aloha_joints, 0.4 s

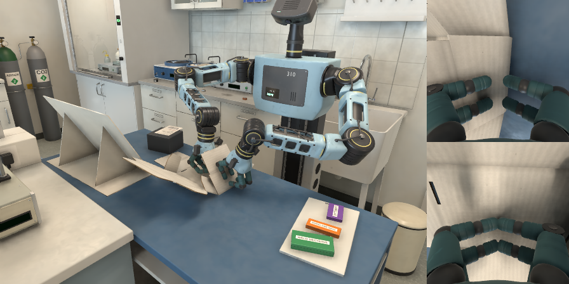R joints 85 30 -102 96 78 -74 -22, 485 -89 886, 11 0 -99, -2 100 -1, 0, tips 19 -6 107, 19 6 106, -19 6 106, -19 -6 107. L joints 52 28 -60 95 71 -82 -37, 475 30 898, 0 -39 -92, 2 92 -39, 13, tips 19 14 109, 19 -16 106, -19 -15 107, -19 14 109. Torso joints 718. Base. Camera 1176 582 1407, -69 -62 -38, -67 74 1
[0.906, 0.497, -1.047, 1.650, 1.238, -1.427, -0.642, 0.12, 0.019, 0.014, 0.109, 0.019, -0.016, 0.106, -0.019, -0.015, 0.107, -0.019, 0.014, 0.109, 1.485, 0.529, -1.773, 1.683, 1.358, -1.297, -0.386, 0.00, 0.019, -0.006, 0.107, 0.019, 0.006, 0.106, -0.019, 0.006, 0.106, -0.019, -0.006, 0.107, 0.718, 0.000, 0.000, 0.000]

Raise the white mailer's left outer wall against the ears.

[0.919, 0.494, -1.054, 1.653, 1.231, -1.449, -0.628, 0.11, 0.019, 0.014, 0.109, 0.019, -0.014, 0.110, -0.019, -0.015, 0.109, -0.019, 0.014, 0.109, 1.486, 0.529, -1.772, 1.685, 1.359, -1.299, -0.384, 0.00, 0.019, -0.006, 0.107, 0.019, 0.006, 0.106, -0.019, 0.006, 0.106, -0.019, -0.006, 0.106, 0.718, 0.000, 0.000, 0.000]
